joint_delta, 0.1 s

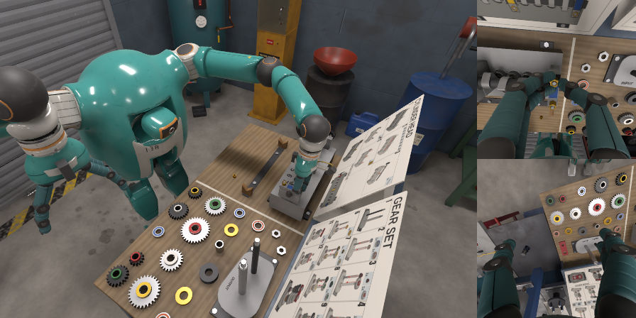R joints 125 85 -84 96 -62 107 131, 417 -319 1205, 0 1 -100, 0 100 1, 126, tips 0 -75 146, 12 74 147, -12 74 147. L joints 100 43 -82 56 -80 87 -42, 609 184 975, -1 -1 -100, 24 -97 1, 1, tips 0 10 146, 12 -10 147, -12 -7 146. Torso joints 472. Base. Camera 846 -343 1629, -49 52 -70, 72 69 1

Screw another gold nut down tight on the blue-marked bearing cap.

R500499500500500500500500 L494501515501488510204499t500491497i500507497m500504498 B500500500
